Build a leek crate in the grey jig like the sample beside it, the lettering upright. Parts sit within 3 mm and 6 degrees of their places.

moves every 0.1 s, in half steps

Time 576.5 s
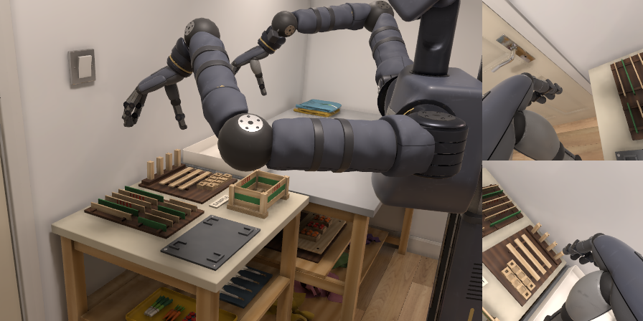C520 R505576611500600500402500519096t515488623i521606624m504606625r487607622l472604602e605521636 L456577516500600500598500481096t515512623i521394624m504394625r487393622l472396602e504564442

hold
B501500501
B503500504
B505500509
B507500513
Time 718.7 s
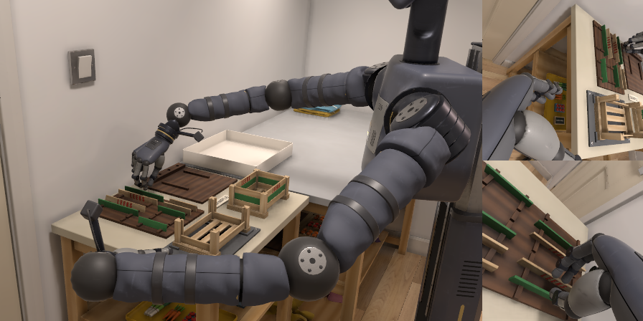C520 R436642580482598504445493417012t515534624i524560625m506561625r490540566l478539560e532581614 L458628456559526577576451458096t515512623i521394624m504394625r487393622l472396602e528602410

R486516523500480500500
hold
hold
hold
hold
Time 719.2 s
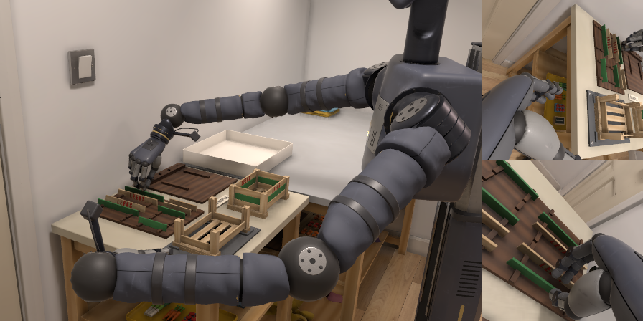C520 R435644583482598502453493412013t515533624i524560625m506561625r490540566l478539560e529583608 L458628456559526577576451458096t515512623i521394624m504394625r487393622l472396602e528602410

R496510502
R496520500503498501500
R497524499
R500518500502500499500
R500510500
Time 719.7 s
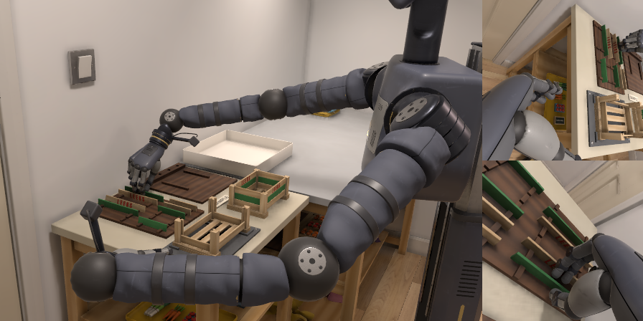C520 R434648583482598503453494412013t515533624i524560625m506561625r490540566l478539560e528585605 L458628456559526577576451458096t515512623i521394624m504394625r487393622l472396602e528602410

R500506500
hold
hold
Rt500503500i500496500m500496500
hold
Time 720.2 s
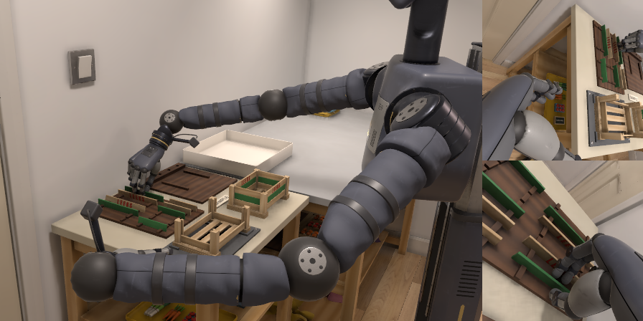C520 R434649583482598503453494412012t515533624i524560625m506560625r490540566l478539560e528585605 L458628456559526577576451458096t515512623i521394624m504394625r487393622l472396602e528602410

R501502502i500495500m500496500
Rt500503500i500495500m500496500
Ri500495500
Rt500503501i500495500m500496501
Rt500499501i499500500m500496501
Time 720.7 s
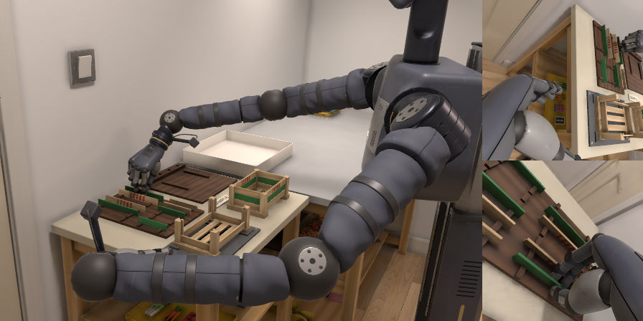C520 R434649583482598503453494412002t515537624i524554626m506554625r490540566l478539560e528585605 L458628456559526577576451458096t515512623i521394624m504394625r487393622l472396602e528602410

Rt500502499i499498499m500500499
Rt501507497i499496498m500499498r500500498l501501498
Rt501509497i499495498m500499498r500500497
R502490499500498500500m500498499l501500497
R507470495500496500500i499495498m500497499r500500497l501500497
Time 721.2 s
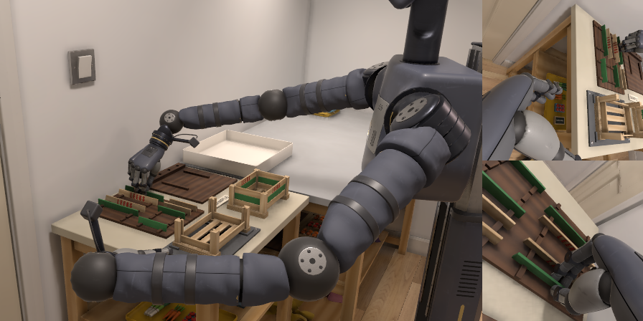C520 R434648583482598503454494412000t515538624i524553626m506554625r490540563l479540558e528585605 L458628456559526577576451458096t515512623i521394624m504394625r487393622l472396602e528602410

R523452477500486500500r500500497
R549446452500466500500r500500497l500500498
R569450433500452500500r500500497l500500498
R578458424500446500500e515486529
R583464420499444498500r500501497l500501498e508488518
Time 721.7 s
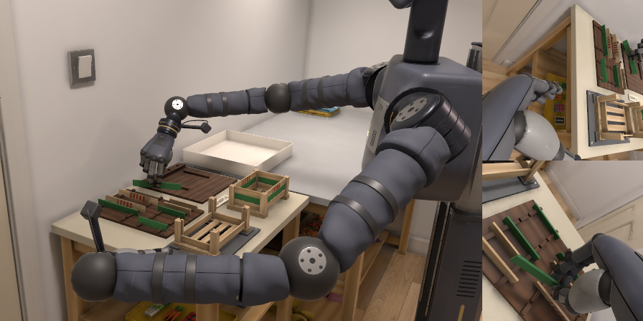C520 R448636570481598498484495401000t515538624i524552625m506554625r490540559l479539554e533582614 L458628456559526577576451458096t515512623i521394624m504394625r487393622l472396602e528602410

R582466418499442498500e502494505
R582466418499442498500e497494497
R582466418499442498500m500496498r499501498l500501498e492494491
R584474417499440498500e486496484
R585486415497440499500e483502477
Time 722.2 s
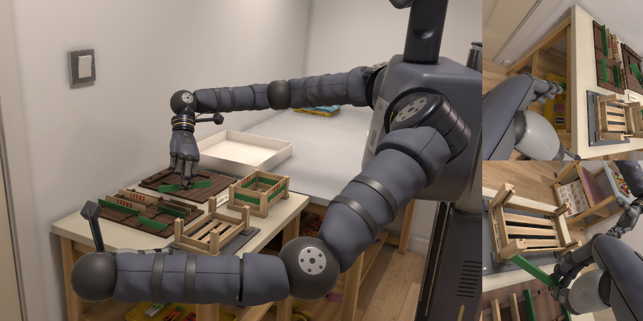C520 R470627548485598489537495407000t515538624i524552625m506554625r490542556l478541551e532580614 L458628456559526577576451458096t515512623i521394624m504394625r487393622l472396602e528602410

R585494415498440496500r500502499l500501499e478506466
R585500415498440496500e474508457
R581506416499442498500e475510452
R578508420500444500500e476512449
R565512434499454498500e479512452
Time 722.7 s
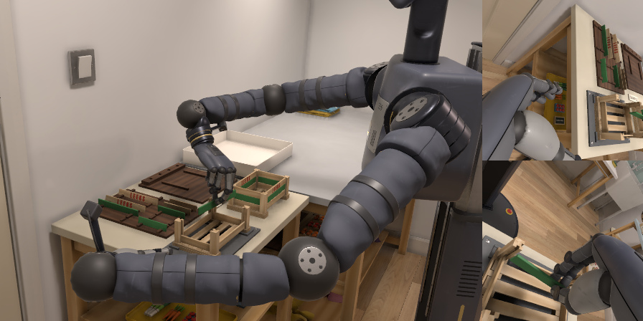C520 R493628525494598483580494440000t515538624i524552625m507554625r490543555l478542551e526582603 L458628456559526577576451458096t515512623i521394624m504394625r487393622l472396602e528602410

R544518457499468498500e487510464
R525516476499482498500
R509508492
hold
hold
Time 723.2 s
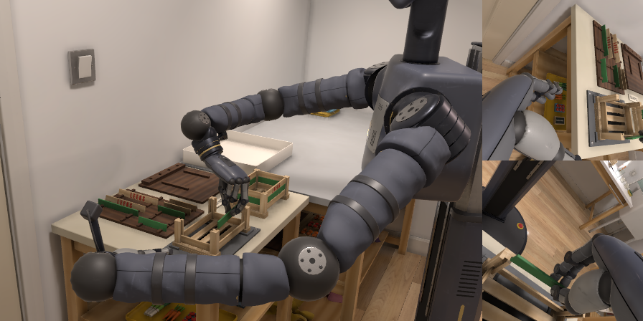C520 R500631519498598482588493453000t515538624i524552625m507554625r490543555l478542551e524584598 L458628456559526577576451458096t515512623i521394624m504394625r487393622l472396602e528602410

hold
R501500497500508504500
R502500495500514509500
R501502497
R500504500t502508498i499497499
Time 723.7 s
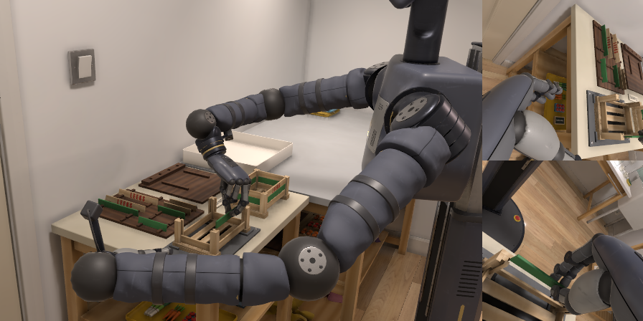C520 R500631518493598482585496448000t515538624i524552625m507554625r490543555l478542551e525584600 L458628456559526577576451458096t515512623i521394624m504394625r487393622l472396602e528602410

R500508500
R500512500
R500520500
R500530500
R501534502
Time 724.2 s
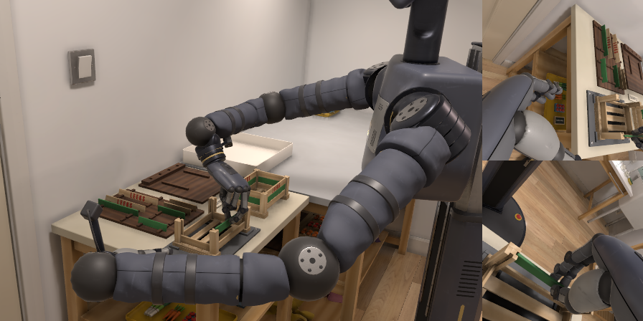C520 R499637518493598482585496448000t516538624i524553625m507554625r490543555l478542551e525586599 L458628456559526577576451458096t515512623i521394624m504394625r487393622l472396602e528602410

R501532502
R500524500
R502518499
hold
R500502500
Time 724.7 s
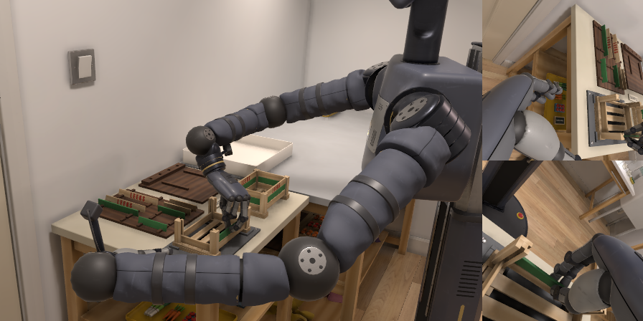C520 R500641518493598482585496448000t515538624i524553625m507554625r490543555l478542551e526589599 L458628456559526577576451458096t515512623i521394624m504394625r487393622l472396602e528602410

hold
hold
R500500500501500502500t501505498i499497499
Rt500502500i500499500m500499500
Rt500499500i500501500m500501500
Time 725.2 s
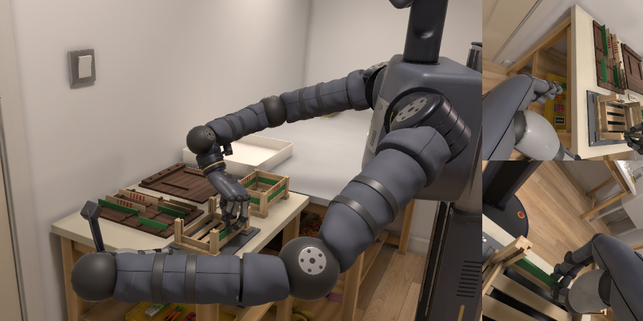C520 R500641518492598482585497448001t515537624i524553626m507554625r490543555l478542551e526589599 L458628456559526577576451458096t515512623i521394624m504394625r487393622l472396602e528602410

R500494500t500498500i500502500m500502500
R498476501500502500500t500497500i500504500m500504500
R495460502500506500500t500496500i500505500m500505500e496476511
R474464509499524498500i500506500m500505500r500498504l500498503
R451478517496542495500r500499503l500499503
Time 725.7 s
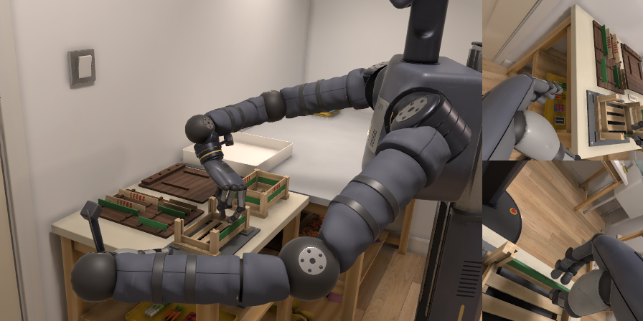C520 R495634519491598483578496438012t515533624i524560626m507560625r490542557l478541552e526585601 L458628455559526577576451458096t515512623i521394624m504394625r487393622l472396602e528602410

R438492523495552493500r500498507l501498506
R434500524497556493500r500499503l501499503
R433506523497556493500i499500500r500497504l501498504
R433508523498556495500r500499503l501499503e507496516
R435510522499556494500r500499503
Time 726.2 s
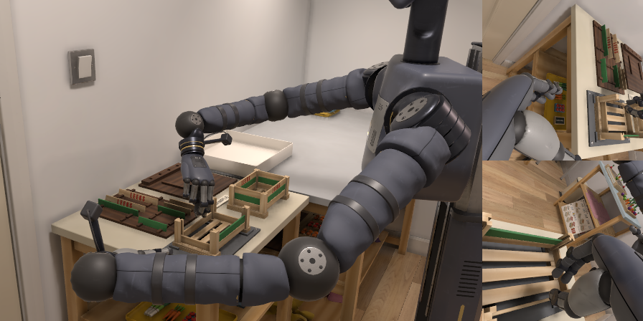C520 R477635526489598485536490407013t515533624i523561626m507561625r490540564l479539558e529586606 L458628456559526577576451458096t515512623i521394624m504394625r487393622l472396602e528602410

R435508522499556492500
R435510522499556492500r500500502l500500501
R433512523499556492500
R433514523500556491500r500501501
R435516522502554490500
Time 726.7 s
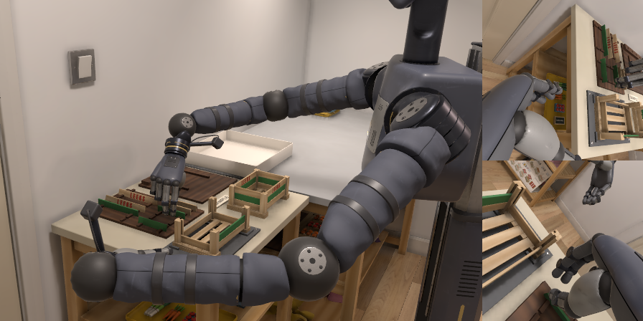C520 R459639532492599490484489402013t515533624i523561626m507561625r490540566l479539559e529586606 L458628456559526577576451458096t515512623i521394624m504394625r487393622l472396602e528602410

R439516520502550490500e487490486
R446516517501544493500e487488486
R458516514502534495500
R472516510502524495500
R485510505501512497500
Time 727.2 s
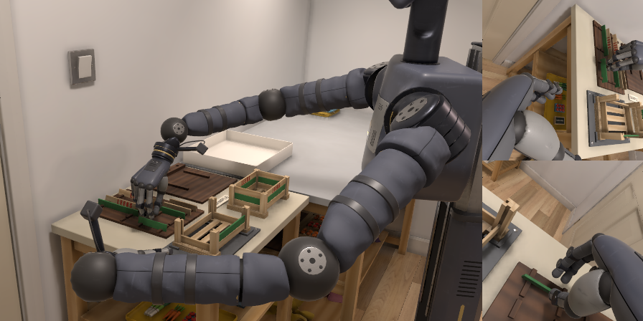C520 R448643536497600493452493412013t515533624i523561626m507561625r490540566l479539559e526584602 L458628456559526577576451458096t515512623i521394624m504394625r487393622l472396602e528602410

hold
hold
hold
R503512501
R505524502
R504526500
